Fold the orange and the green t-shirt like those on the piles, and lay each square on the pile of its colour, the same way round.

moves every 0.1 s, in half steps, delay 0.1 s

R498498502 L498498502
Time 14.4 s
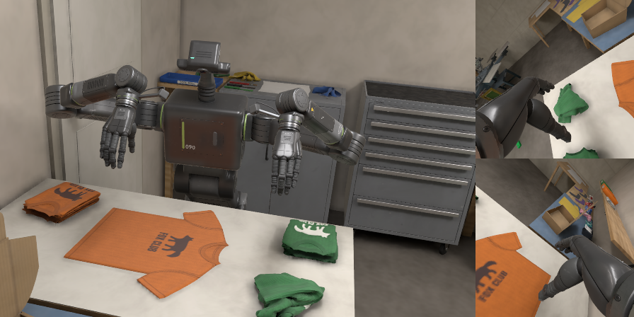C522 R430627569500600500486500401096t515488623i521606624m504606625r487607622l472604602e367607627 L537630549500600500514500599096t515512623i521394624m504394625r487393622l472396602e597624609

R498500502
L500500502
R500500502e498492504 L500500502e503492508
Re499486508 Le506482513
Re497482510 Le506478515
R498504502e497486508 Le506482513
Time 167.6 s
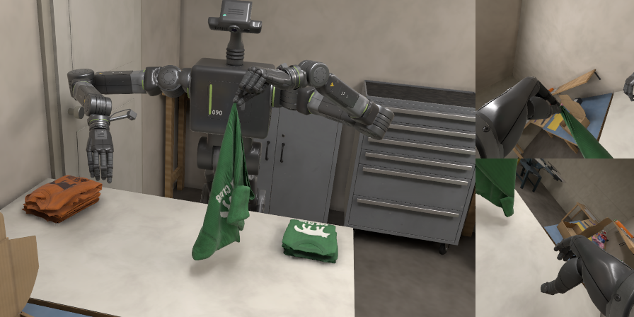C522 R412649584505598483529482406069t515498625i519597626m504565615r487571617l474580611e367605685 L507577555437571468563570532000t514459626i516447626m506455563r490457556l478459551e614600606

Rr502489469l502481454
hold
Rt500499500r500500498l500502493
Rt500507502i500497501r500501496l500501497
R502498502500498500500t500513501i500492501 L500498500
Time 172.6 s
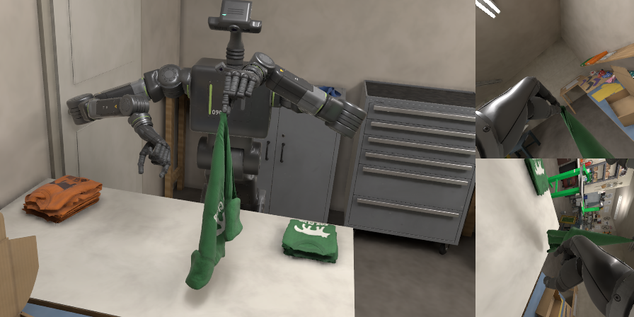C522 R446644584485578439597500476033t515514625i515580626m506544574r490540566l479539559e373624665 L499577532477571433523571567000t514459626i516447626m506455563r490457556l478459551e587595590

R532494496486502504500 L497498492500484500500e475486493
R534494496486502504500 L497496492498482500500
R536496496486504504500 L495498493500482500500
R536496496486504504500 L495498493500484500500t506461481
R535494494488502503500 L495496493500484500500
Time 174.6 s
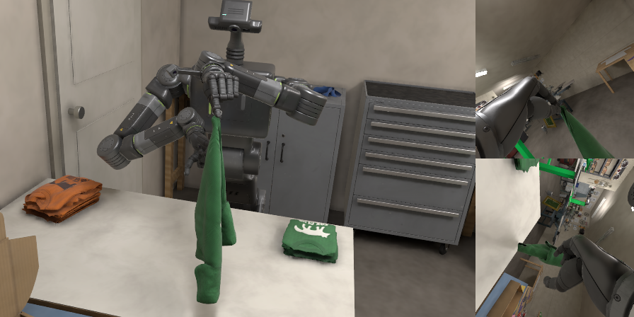C522 R481640574469543415594500466033t515514625i515580626m506544574r490540566l479539559e407652637 L494577522516571431483571569000t513459626i516448626m506455563r490457556l478459551e556586586

hold
hold
L502498502
hold
hold
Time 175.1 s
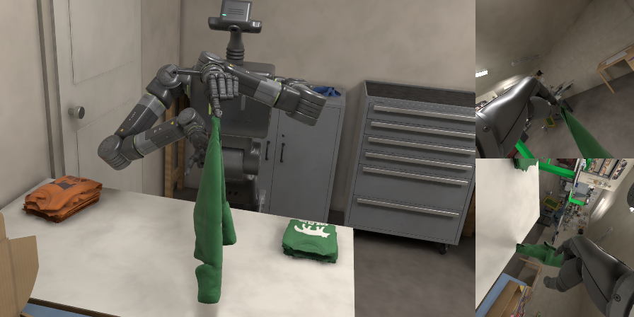C522 R482640574469542415594499466033t515514625i515580626m506544574r490540566l479539559e407652637 L494577522516571431483571569000t513459626i516448626m506455563r490457556l478459551e556586586

hold
hold
hold
hold
hold
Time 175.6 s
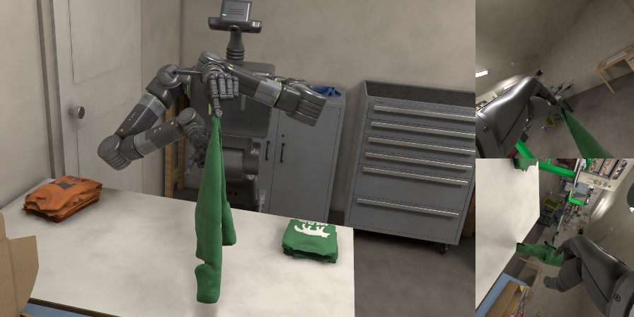C522 R482640574469542415594499466033t515514625i515580626m506543574r490540566l479539559e407652637 L494577522516571431483571569000t513459626i516448626m506455563r490457556l478459551e556586586

hold
hold
hold
hold
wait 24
R510498499500504500500t500503500i500497500
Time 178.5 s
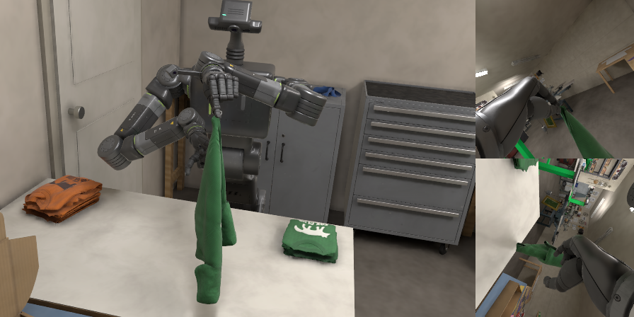C522 R482640574469542415594499466033t515514625i515580626m506544574r490540566l479539559e407652637 L494577522516571431483571569000t513459626i516448626m506455563r490457556l478459551e556586586

R520500496498508502500t500509500i500491500
R529500490496512502500t500504500i500497500
R537498487496514502500t501515497i502486497m500500498r500500498l500500499
R542498485497516504500t500502500i500495500m500500499r501500500l501500500
R544498481495518505500t500503500i500496500m500500501r500500501
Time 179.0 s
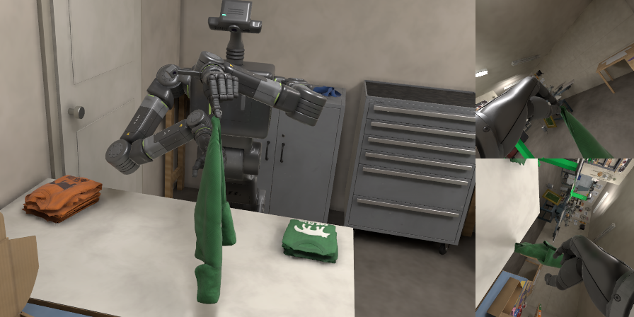C522 R487640572462541417591500459022t515522624i515573625m506543574r490540566l479539559e416655633 L494577522516571431483571569000t513459626i516448626m506455563r490457556l478459551e556586586

R544500479494520503500t500503500i500497500m500500501r500500501
R542500477494520503500t501518495i502482494m500500498r500500498l500500498
R539500475495520505500t500502500i500497500m500501500r500500499l499500500
R537500471495522505500t499495501i499505501m500500501l500500501
R535500470494522503500r500500501e562486476
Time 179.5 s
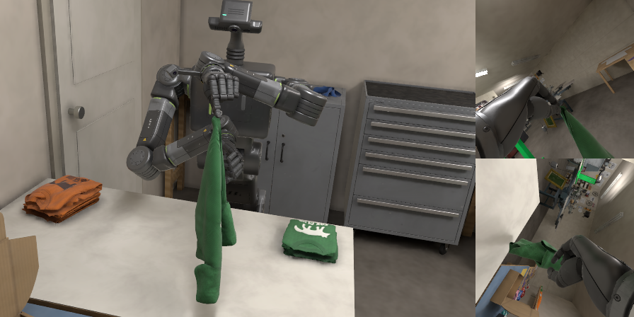C522 R497640566447535423582501443000t516535622i517557622m506544573r490540565l479539558e435656626 L494577522516571431483571569000t513459626i516448626m506455563r490457556l478459551e556586586

R533500470494520503500e556482477
R528500468495520505500e549474474
R524500469495522505500e543464469
R520500467495522505500e538456465
R518500464495522505500e536456467
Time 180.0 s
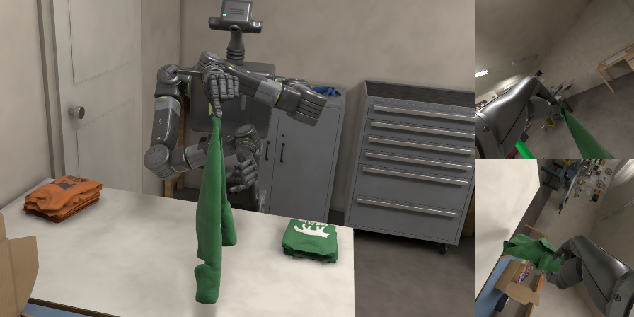C522 R505640558431530434569501428016t515525624i515568625m506543575r490540566l479539560e450650620 L495577522516571431483571569000t513459626i516448626m506455563r490457556l478459551e556586586

R513500460495520505500e535456472
R511500458497518504500e535454474
R509502457497518504500e536454478
R507502457496516502500e536454480
R503500459498514502500e532456482
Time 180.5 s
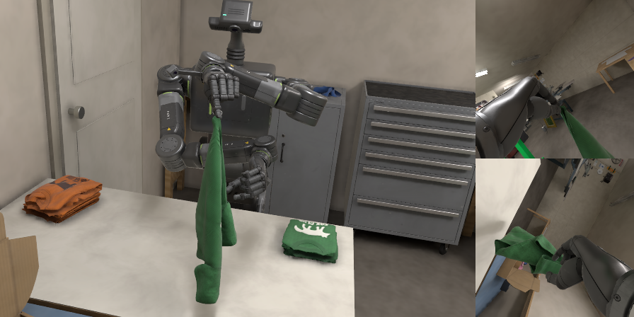C522 R508641547418523447554501416016t515525624i515568625m506543575r490540566l479539560e460638612 L495577522516571431483571569000t513459626i516448626m506455563r490457556l478459551e556586586

R500500466498512502500e527462487
R499500474498510502500e521470491
R498498484e515478492
R499498492500502500500
R498498500
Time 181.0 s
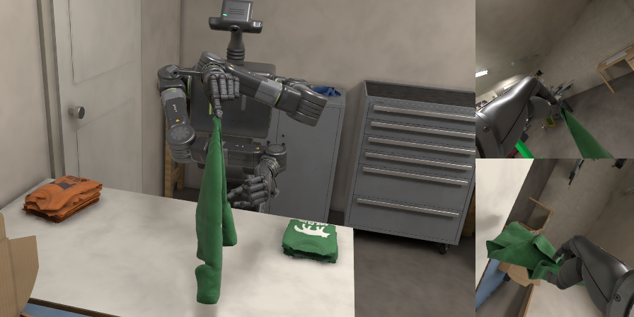C522 R508641539413521456545500411016t515525624i515568625m506543575r490540566l479539560e466629609 L495577522516571431483571569000t513459626i516448626m506455563r490457556l478459551e556586586

hold
hold
hold
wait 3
R496496502
hold
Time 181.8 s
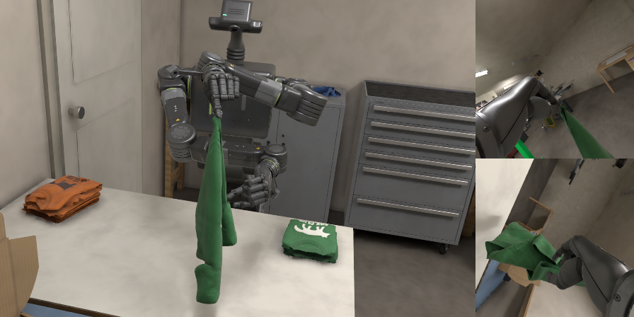C522 R508642538413521456545501411016t515525624i515568625m506543575r490540566l479539560e467629609 L495577522516571431483571569000t513459626i516448626m506455563r490457556l478459551e556586586

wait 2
R496498502
R494500501
R488500499
R486500500
R484502498498500500500
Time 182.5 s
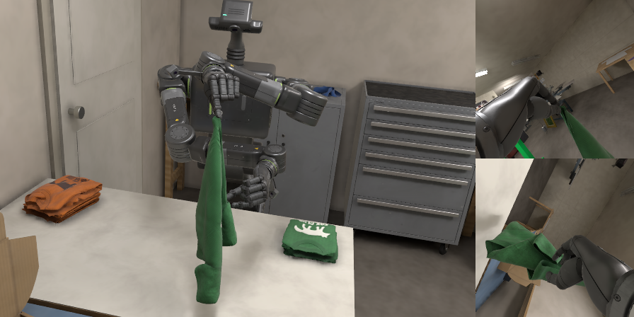C522 R507642538413521456545501411016t515525624i515568625m506543575r490540566l479539560e465629609 L495577522516571431483571569000t513459626i516448626m506455563r490457556l478459551e556586586

R483502496
R483502496
R484500498
R484502498
R483502496
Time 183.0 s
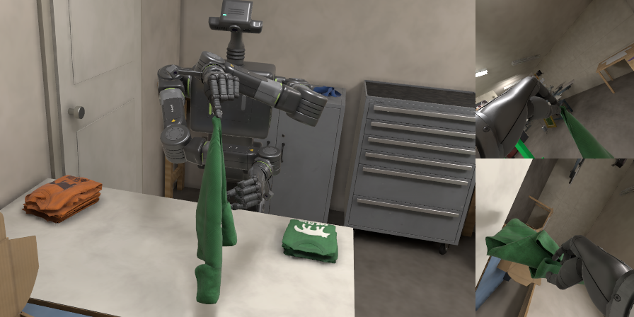C522 R503643537413520456545500411016t515525624i515568625m506543575r490540566l479539560e462630608 L495577522516571431483571569000t513459626i516448626m506455563r490457556l478459551e556586586

R483502496e487494495
R483500496e487488494
R483500494e487488494
R485500494e487490494
R487500495e489494495
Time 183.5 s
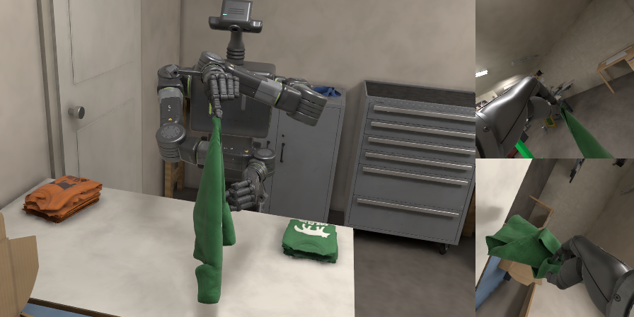C522 R499643535413520456545500411016t515525624i515568625m506543575r490540566l479539560e458628607 L495577522516571431483571569000t513459626i516448626m506455563r490457556l478459551e556586586

R490500497500500498500e492498497
R490500497 L498496502500498500500
R492498499
L498496504500500500500
hold
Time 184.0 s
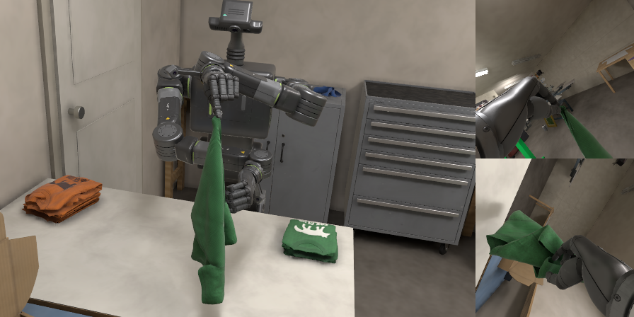C522 R497644534413521456545500411016t515525624i515568625m506543575r490540566l479539560e456628606 L495577522517571431482571569000t513459626i516448626m506455563r490457556l478459551e556586586

hold
L498498502
hold
R498498502
hold
hold
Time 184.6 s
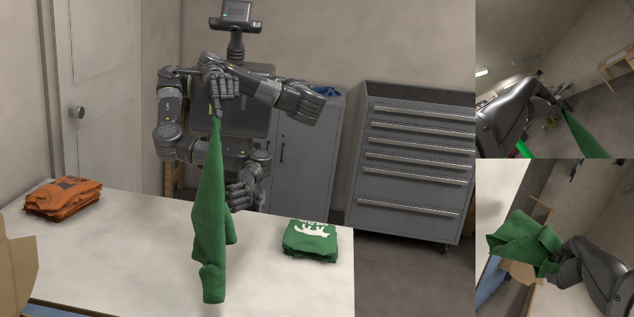C522 R496644534413521456545500411016t515525624i515568625m506543575r490540566l479539560e456627606 L495577522517571431483571569000t513459626i516448626m506455563r490457556l478459551e556586586

hold
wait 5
Ri500501500
Rt501505500i500497500
hold
Rt500504500
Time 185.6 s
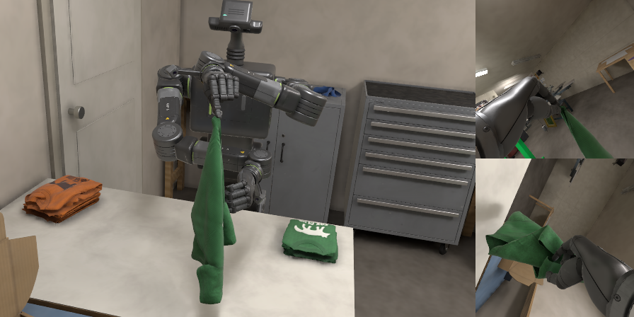C522 R496644534413521456545500411013t515527624i515567625m506543575r490540566l479539560e456628606 L495577522517571431483571569000t513459626i516448626m506455563r490457556l478459551e556586586

Rt500503500i500497500
Ri500497500
Ri500498500l500500499
Rt501513496i502488496m500500497r500500498l500500498
Rt500502499i500498499m500500499r499500500l500500499
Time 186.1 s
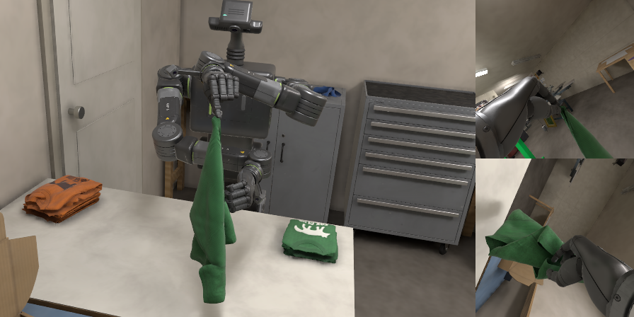C522 R496644534413521456545500411007t515531624i516563625m506543575r490540566l479539560e456628606 L495577522517571431483571569000t513459626i516448626m506455563r490457556l478459551e556586586

Rt501512497i502489497m500500498r500500499l500500499
Rt499494502i499506502m500500502r500500501l500500501
Rt500502500i500499500m500500501
Rt501511496i501490496m500500498r500501498l500501498
Rt500495501i499503501m500500501r500500501l500500501
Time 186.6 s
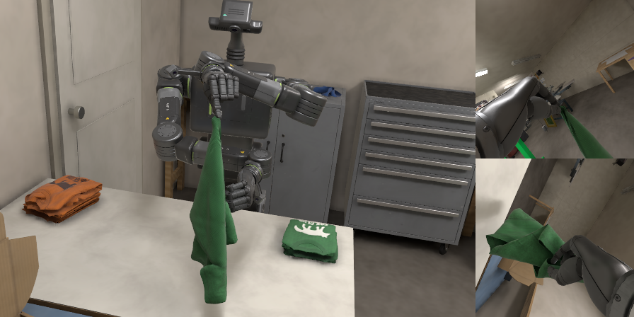C522 R496644534413521456545500411000t515537623i516558624m506543574r490540565l479539559e456628606 L495577522517571431483571569000t513459626i516448626m506455563r490457556l478459551e556586586

Rm500500501
Rt499490503i499509503l500500501
Rt499496501i499504501
Rl501500500
Rt500501500
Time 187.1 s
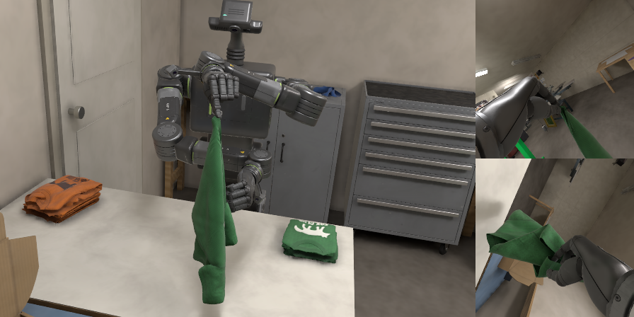C522 R496644534413521456545500411007t515531624i515562625m507543574r490540566l478540559e456628606 L495577522517571431483571569000t513459626i516448626m506455563r490457556l478459551e556586586

hold
hold
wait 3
R496498500
R494498501
R492498499
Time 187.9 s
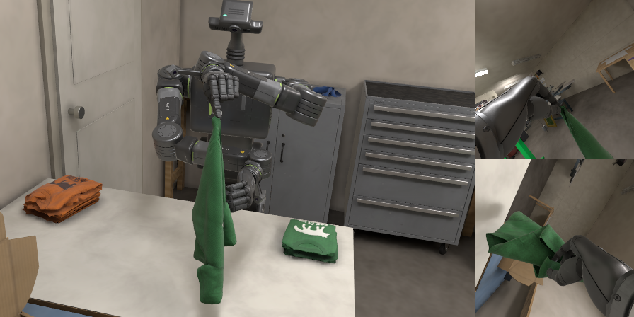C522 R496644533413521456545500411006t515532625i515562625m507543574r490540566l479539560e456628606 L495577522517571431483571569000t513459626i516448626m506455563r490457556l478459551e556586586

R494500499
R494500499
R492500501
R494498501
hold
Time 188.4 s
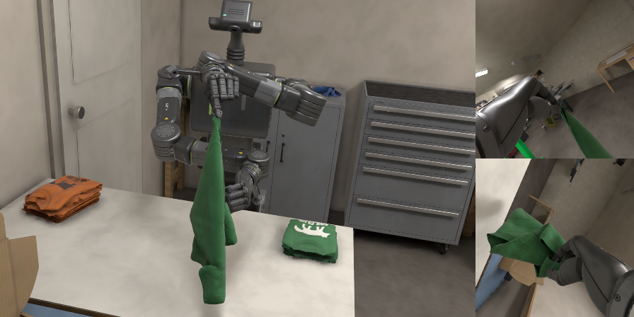C522 R495645533413521456545500411006t515532625i515562625m507543574r490540566l479539560e455628606 L495577522517571431483571569000t513459626i516448626m506455563r490457556l478459551e556586586

hold
hold
hold
Rt500506500i500496500
hold
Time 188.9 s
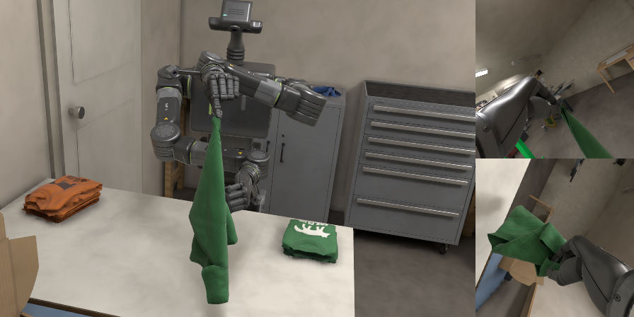C522 R495645533413521456545500411006t515532625i515562625m507543574r490540566l479539560e454628606 L495577522517571431483571569000t513459626i516448626m506455563r490457556l478459551e556586586

Ri500496500
Rt500505500i500496500
Rt500505500i500496500
Rt500505500i501495500
Rt500506500i501495500
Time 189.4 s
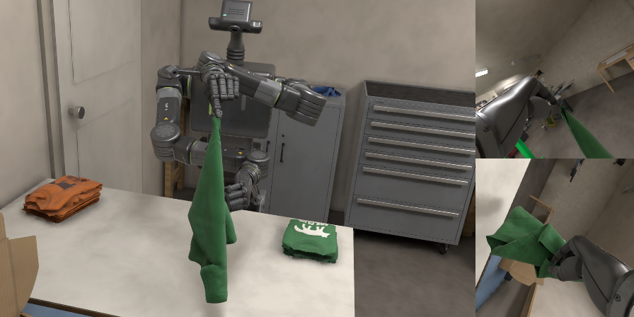C522 R495645533413521456545500411000t515540625i516556626m507543574r490540566l479539560e454628606 L495577522517571431483571569000t513459626i516448626m506455563r490457556l478459551e556586586

Rt500506499i501495499
Rt500507499i501493499
Rt500506499i501494499
Rt501514495i502486495m500500499r500500499l500500499
Rt503529488i505472487m500500497r500500497l500500497
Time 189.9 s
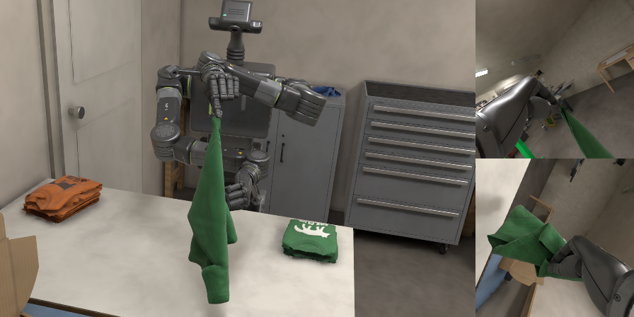C522 R495645533413521456545500411000t515541626i517555626m507543574r490540566l479539560e454628606 L495577522517571431483571569000t513459626i516448626m506455563r490457556l478459551e556586586

Rt504540480i507463479
Rm500500497r500500497
Rm500500497r500500497l501501498
Rm500500497r500500497l501501498
Rm500500497r500500497l501501498
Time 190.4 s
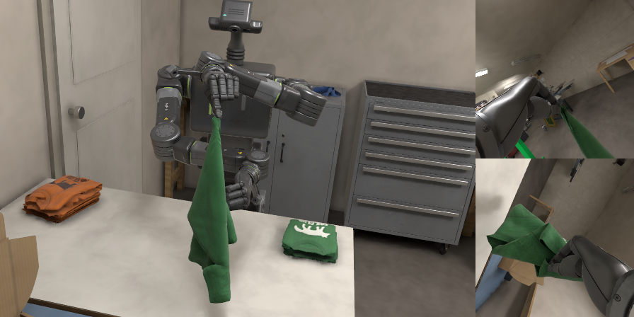C522 R495645533413521456545500411000t515542626i517553626m507544570r490540562l479540556e454628606 L495577522517571431483571569000t513459626i516448626m506455563r490457556l478459551e556586586

Rm500500497r500500497l500500498
Rm500500497l500500498
Rm500500497r500501497l500500498
Rm500500497l500500498
Rl500501498
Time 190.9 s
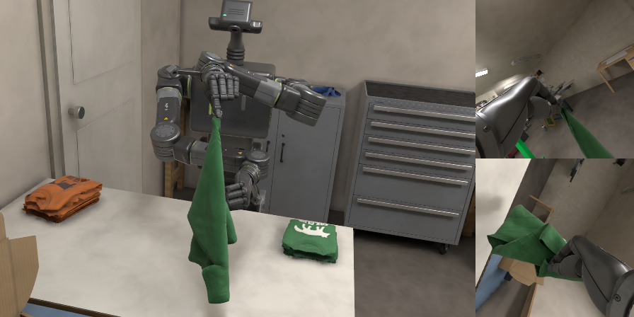C522 R495645533413521456545500411000t515542626i517553626m507544565r491540558l479540553e454628606 L495577522517571431483571569000t513459626i516448626m506455563r490457556l478459551e556586586

Rm500501498r499501499
Rl500501499
Rm500501499r499501499
Rr500501499
R498496504r500502499
R499494512502498498500 L500498504500502500500
R501492522503494496500 L504498503500504500500
R502488536505490491500 L508498503500506500500
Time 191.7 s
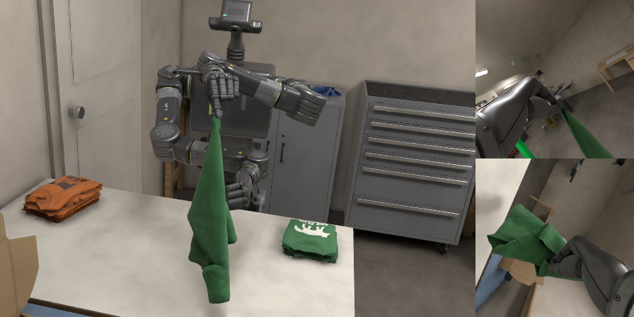C522 R495644533413521455546500411000t515542626i517553626m507545563r490543556l478541551e454628606 L495577522516571431483571569000t513459626i516448626m506455563r490457556l478459551e556586586

R502484546507486489500 L510498503500508500500
R499480555509484489500 L513498505500510500500
R495478557511484489500 L513500506500510500500
R493476557510482487500 L515500506500510500500
R491474556510480487500e450502506 L515500506500512500500
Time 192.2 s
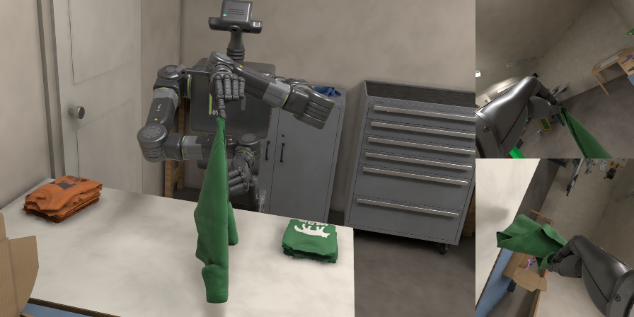C522 R495641545422532447557501418000t515542626i517553626m507545563r490543556l478541551e444630607 L497578522511571430488570570000t513459626i516448626m506455563r490457556l478459551e563588586

R488472548510480485500e450496506 L515500506500512498500
R485472542512482484500 L517500506500512498500
R484472530512482484500 L517500508500514500500
R481472523510484483500 L517502508500518500500
R474468515508488479500 L517502510500522500500
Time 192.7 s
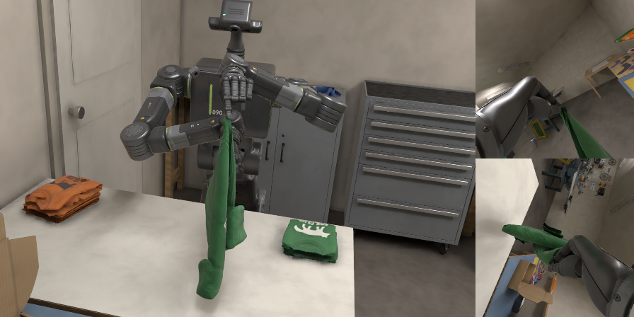C522 R493635556438548438571500429000t515542626i517553626m507545563r490543556l478541551e431630609 L501578523504571430497571571000t513459626i516448626m506455563r490457556l478459551e572590586

R467468514507492475500 L519500510502524500500
R461470513509492473500 L520500512502526500500
R455470513509492475500 L520502514502526500500
R451468512507492475500 L520504516502526500500e557512519
R449468512507494475500 L520504516504526500500e555508522
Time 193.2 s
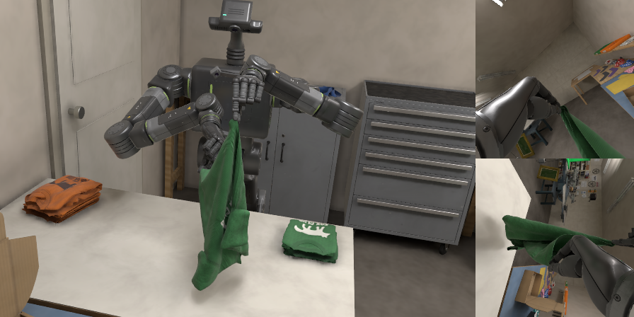C522 R486629559455563437576490436000t515542626i517553626m507545563r490543556l478541551e417631614 L506579525490572431511570571000t513459626i517449626m506455563r490457556l478459551e586595589

R449466512507494473500 L520502516502528500500i507534480e553506524
R449464510507492473500 L520504516502528500500t511469484i505523485
R449466510507492475500 L520506516502526500500t510472485i504520487
R453464510507494475500 L518504516502526500500t507505503i498488505
R459464507507492475500 L518504516502528500500t507509503m500502505r500501504l500501503
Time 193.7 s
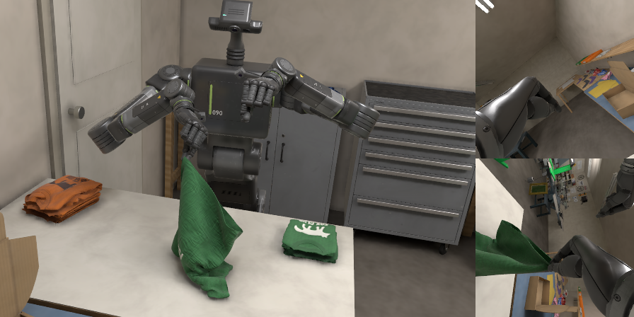C522 R474621561475575439576476440000t515542626i517553626m507545563r490543556l478541551e402631623 L510581529475573437528568568000t508448622i519461621m506454563r490457556l478459551e599597596

R465462506507492475500 L518504516504528500500t507508502m500502507r500502506l501502505
R468460502509490475500 L518502514504526498500m500502508r500502507l501502506
R474460499511488476500 L516504514502526498500t507504501m500501507r500501505l501501505
R473460495511486478500 L514504514502528498500i499492503r500500504
R475458491510486479500 L516504512502528498500t506504502i500492503m500500503l500500502
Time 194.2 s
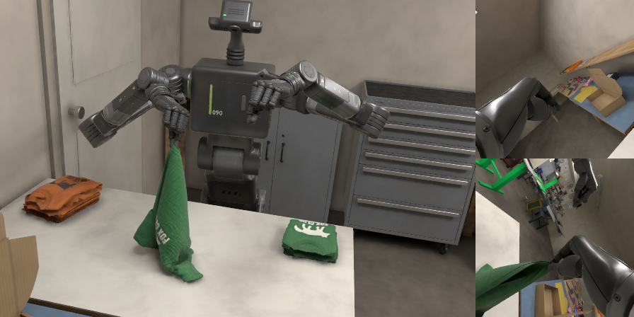C522 R464611563500583445574463444000t515542626i517553626m507545563r490543556l478541551e394629630 L515582533460575447546566560000t508453622i518457623m506456571r490460563l479461557e609598602

R474456487510486479500 L516502512502528498500
R476454485510484479500 L514504514502528498500r500500501
R476454481510484479500 L514504514504528498500t505505502i500492503
R477454477510486479500 L512504515504528498500
R479452474510486479500 L512502515502528498500
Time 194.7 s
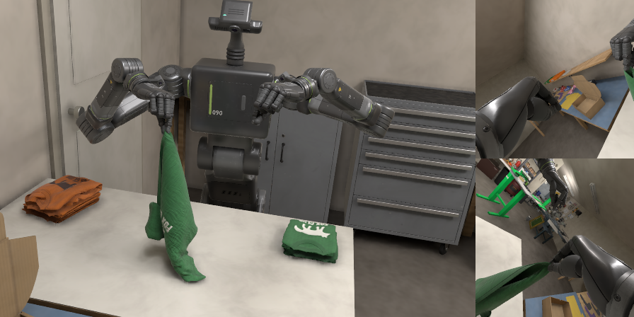C522 R459600559523586454573454450000t515542626i517552626m507545563r490543556l478541551e392626630 L518584536450577460561564548000t508453622i519457623m506457574r490459566l479461559e614599606

R481452474510486479500 L512504515502528498500t504505501i500492503
R485454476510486479500 L510502513502526498500i501492503
R487460477508488483500 L508502513502522498500
R492470483505492487500 L505500511500516498500t504503501i501494502
R495476489503496492500 L503500508500512500500t503501501i501496501
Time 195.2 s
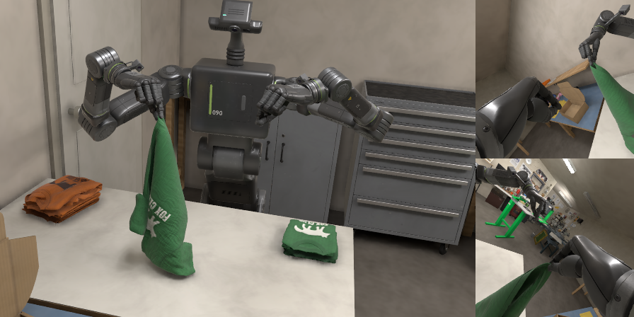C522 R455589552544583466570445455000t515542626i517552626m507545563r490543556l478541551e396621623 L521585540444579474571562533000t509454622i520454624m506457574r490460566l479461559e613602605

R498486496502498496500 L501498506t503499500i501499500m500500498r500500498l500500499
Li501499501m500500497r500500497l500500498
Lm500500497l500500497
Lm500500497r500500497
Lr500499498l501499498
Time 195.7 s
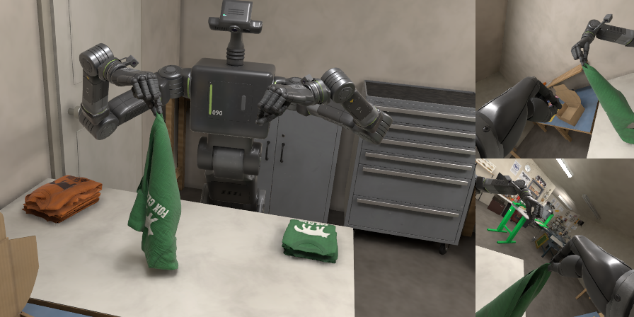C522 R454586550548582468569442455000t515542626i517552626m507545563r490543556l478541551e398619622 L521586541443578477573562529000t509453621i521454624m506456571r490460563l478461557e612603605

Lm500500498r500499498
hold
Ll500500499
hold
hold
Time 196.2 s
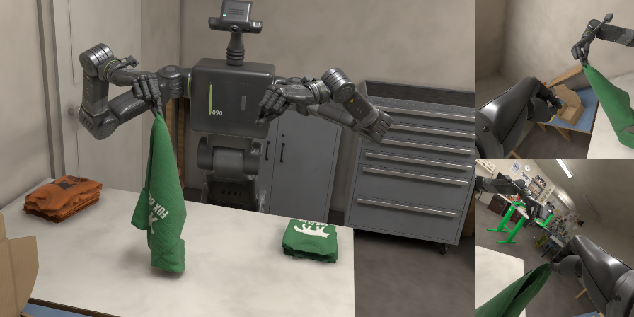C522 R454586550548582468569443455000t515542626i517552626m507545563r490543556l478541551e398619622 L521586541443579477573562530000t509453621i521454624m506456569r490459561l479460555e612603605

hold
hold
hold
Lt502501501
L498498504
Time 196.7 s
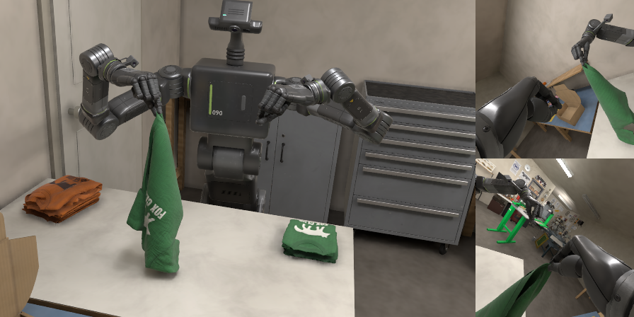C522 R454586550548582468569443455000t515542626i517552626m507545563r490543556l478541551e398619622 L521586541443579477573562530000t509453621i521454624m506456568r490459561l479460555e612603605

Lt502501500
hold
Li501498501
hold
hold
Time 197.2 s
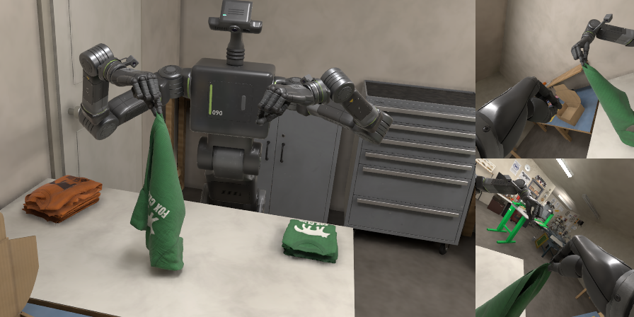C522 R454586550548582468569443455000t515542626i517552626m507545563r490543556l478541551e398619622 L521586541443579477573562530000t509453621i521454624m506456568r490459561l479460555e612603605

Lt502501501
Lt502502501i500498501
Lm500500501r500500501l500500501
Lt502502501i500497501
Lt502502501i500497501m500500502r500501502l500500502
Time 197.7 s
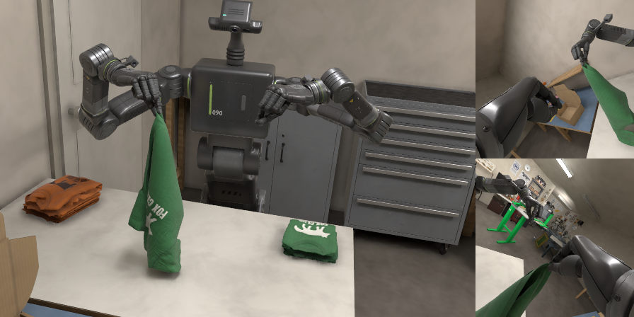C522 R454586550548582468569443455000t515542626i517552626m507545563r490543556l478541551e398619622 L521586541443579477573562530000t510454621i522453625m506456569r490459561l479460555e612603605

Lm500500502
Lr500500502
hold
hold
hold
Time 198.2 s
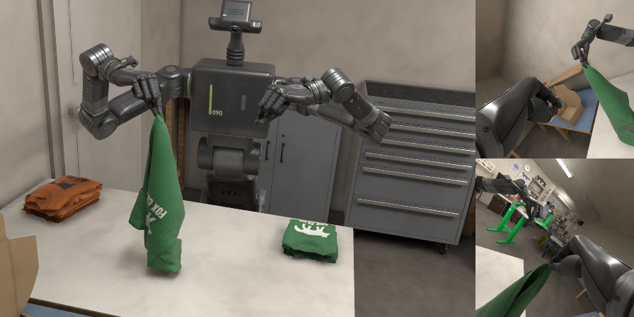C522 R454586550548582468569443455000t515542626i517552626m507545563r490543556l478541551e398619622 L521586541443579477573562530000t510454622i521452625m506456571r490459563l478460557e612603605

hold
hold
hold
hold
Lr500500499
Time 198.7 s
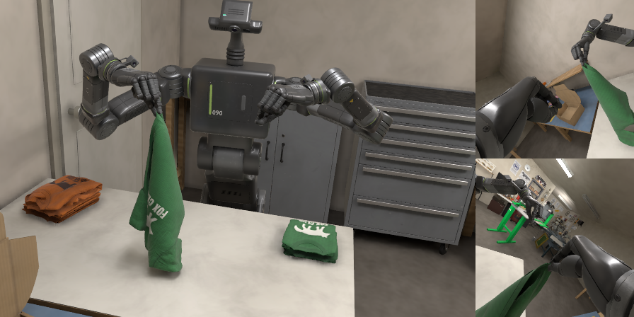C522 R454586550548582468569443455000t515542626i517552626m507545563r490543556l478541551e398619622 L521586541443579477573562530000t510454622i521452625m506456571r490459564l478460557e612603605

Li500499500
hold
Li500498501
Lr500500501l501501501
Lm500500501
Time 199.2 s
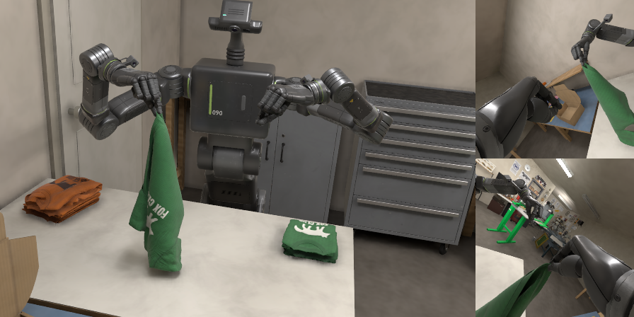C522 R454586550548582468569443455000t515542626i517552626m507545563r490543556l478541551e398619622 L521586541443579477573562530000t509455622i521454624m506456571r490459563l478460557e612603605

Li500497501
hold
hold
hold
hold
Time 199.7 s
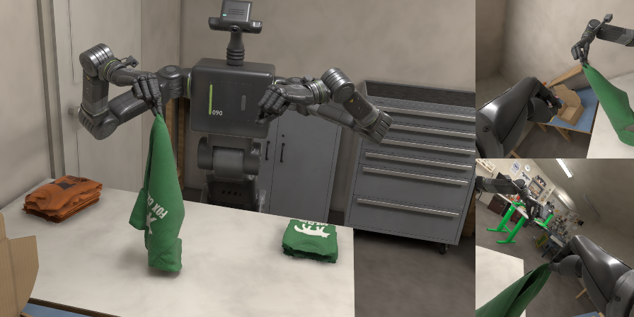C522 R454586550548582468569443455000t515542626i517552626m507545563r490543556l478541551e398619622 L521586541443579477573562530000t509455622i521453625m506456572r490459564l479461558e612603605

hold
hold
hold
hold
hold
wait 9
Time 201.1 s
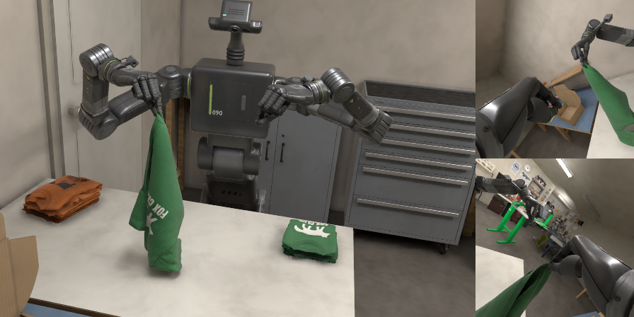C522 R454586550548582468569443455000t515542626i517552626m507545563r490543556l478541551e398619622 L521586541443579477573562530000t509455622i521453625m506456572r490459564l479461558e612603605

hold
hold
hold
hold
hold
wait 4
